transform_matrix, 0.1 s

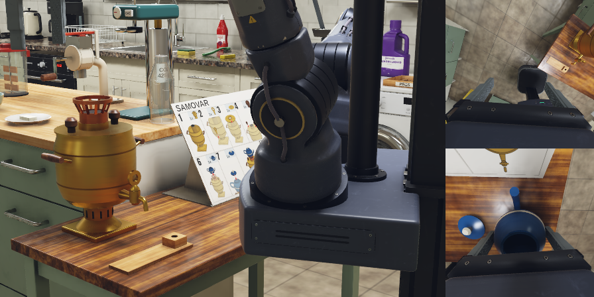R 132 -748 758, 0 -1 -100, -31 -95 1, 106. L 461 242 1214, 0 0 -100, 0 -100 0, 110. Base. Camera -104 1183 1289, 26 -94 -23, -96 -27 0
right matrix: 0.950 -0.312 -0.002 0.132 -0.312 -0.950 -0.006 -0.748 0.000 0.006 -1.000 0.758; gripper: 0.106
left matrix: 1.000 0.000 -0.002 0.461 0.000 -1.000 0.001 0.242 -0.002 -0.001 -1.000 1.214; gripper: 0.110
base: 0.000 0.000 0.000

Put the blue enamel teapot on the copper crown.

right matrix: 0.950 -0.311 -0.002 0.132 -0.311 -0.950 -0.004 -0.748 0.000 0.004 -1.000 0.762; gripper: 0.096
left matrix: 1.000 0.000 -0.001 0.461 0.000 -1.000 0.000 0.242 -0.001 0.000 -1.000 1.214
